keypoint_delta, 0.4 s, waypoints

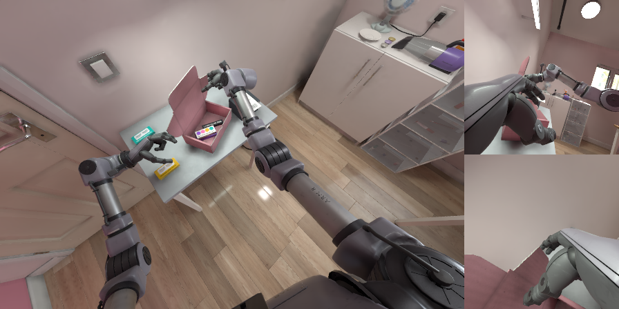R -119 506 603, -86 50 -1, 10 19 98, 87, tips 15 -4 125, 25 98 125, 5 98 125, -11 40 66, -27 38 60. L -229 520 264, 94 34 -5, -22 47 -86, 60, tips 15 -9 124, 24 -84 126, 5 -84 125, -11 -40 66, -27 -38 59. Base. Camera 668, 0 90 43, 100 0 0

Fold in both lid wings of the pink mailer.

R483501489495500511507500510t500501500i500500500m500500500r500500500l500500500 L503500505500498504498503497t500500500i500500500m500500500r500499500l500500499 B500500500
